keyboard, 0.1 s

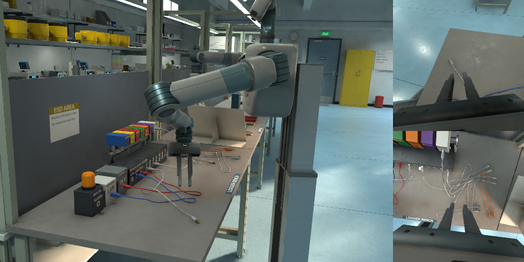R 5 257 2028, 0 100 0, 27 0 96, 27. L -28 491 1324, 6 82 -57, -99 -1 -12, 27. Base. Camera 1405, 1 21 98, 100 -4 0

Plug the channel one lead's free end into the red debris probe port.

L> d7 s19 q6
